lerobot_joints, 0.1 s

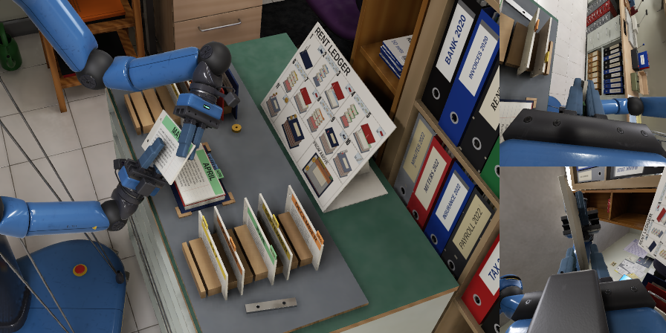R joints -26 -10 73 -2 75 81, 427 -36 216, 58 32 75, 74 18 -65, 28. L joints -15 23 94 62 -106 161, 478 -90 258, -26 -81 -53, -75 -18 64, 9. Torso joints 803. Base. Camera 552 -1041 1309, 5 66 -75, 100 -2 5
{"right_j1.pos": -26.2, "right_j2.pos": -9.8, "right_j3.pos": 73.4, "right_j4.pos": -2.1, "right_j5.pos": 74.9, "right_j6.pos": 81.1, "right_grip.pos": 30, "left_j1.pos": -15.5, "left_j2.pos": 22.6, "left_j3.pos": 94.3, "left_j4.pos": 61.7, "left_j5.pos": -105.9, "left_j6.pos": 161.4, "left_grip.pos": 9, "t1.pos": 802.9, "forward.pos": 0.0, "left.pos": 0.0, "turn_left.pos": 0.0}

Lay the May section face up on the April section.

{"right_j1.pos": -26.1, "right_j2.pos": -9.5, "right_j3.pos": 75.7, "right_j4.pos": -2.2, "right_j5.pos": 72.2, "right_j6.pos": 81.3, "right_grip.pos": 30, "left_j1.pos": -15.5, "left_j2.pos": 22.7, "left_j3.pos": 94.3, "left_j4.pos": 61.7, "left_j5.pos": -106.0, "left_j6.pos": 161.5, "left_grip.pos": 0, "t1.pos": 802.9, "forward.pos": 0.0, "left.pos": 0.0, "turn_left.pos": 0.0}
